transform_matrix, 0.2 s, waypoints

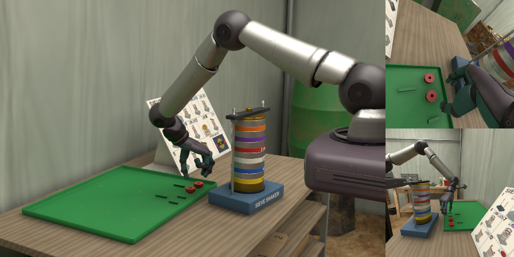R 584 -175 75, 1 -4 -100, -59 -81 3, 45, tips 15 17 124, 24 77 126, 7 77 125, -10 40 66, -21 39 59. Base. Camera -113 1058 551, 48 -84 -23, -87 -50 0
matrix: 0.810 -0.587 0.014 0.584 -0.586 -0.809 -0.041 -0.175 0.035 0.025 -0.999 0.075; gripper: 0.045; thumb: 0.015 0.017 0.124; index: 0.024 0.077 0.126; middle: 0.007 0.077 0.125; ring: -0.010 0.040 0.066; little: -0.021 0.039 0.059
base: 0.000 0.000 0.000

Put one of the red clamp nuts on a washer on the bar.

matrix: 0.692 -0.722 0.003 0.594 -0.722 -0.692 -0.015 -0.176 0.013 0.008 -1.000 0.061; middle: 0.007 0.078 0.125
